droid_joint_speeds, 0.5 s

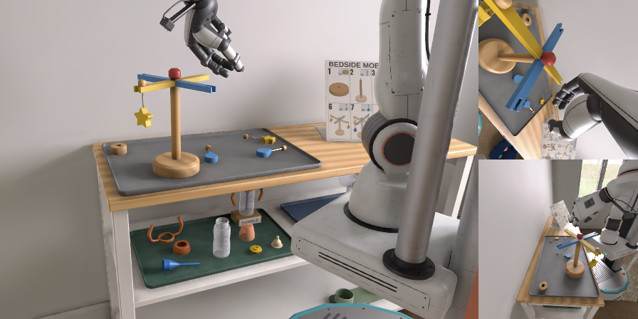R joints -36 0 97 -84 115 -4, 498 84 284, -35 -63 -69, 94 -26 -23, 37, tips 21 37 176, 33 96 178, 9 95 177, -14 57 94, -30 55 84. Torso joints 325. Camera -208 819 431, 62 -69 -36, -73 -68 4

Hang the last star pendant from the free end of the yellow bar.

[0.53, -0.23, 0.48, 0.46, -0.87, 0.85, 0.73, 0.000, 0.000, 0.000, 0.000, 0.000, 0.000, 0.000, 0.000, 0.000, 0.000, 0.000, 0.000, 0.000, 0.000, 0.000, 0.000]
